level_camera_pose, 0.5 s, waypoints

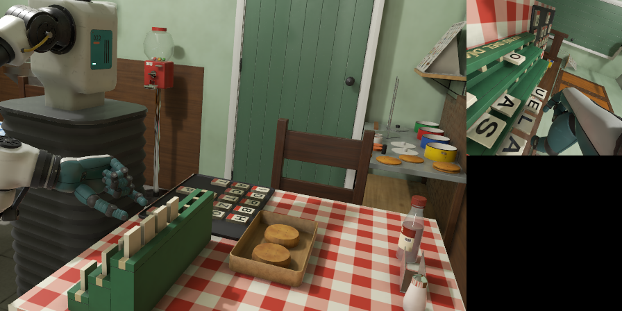R -160 313 672, 88 36 -30, 32 1 95, 33, tips 15 13 125, 15 78 126, 7 44 67, -10 42 59, -22 41 54. Base. Camera 498, 2 29 96, 100 -7 0
R460578418588536470532501595033t500500500i500500500m500500500r500500500l500500500 B500500500

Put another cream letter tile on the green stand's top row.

R485575447570570484527495596031t500501500m500499507r500498507l501499505
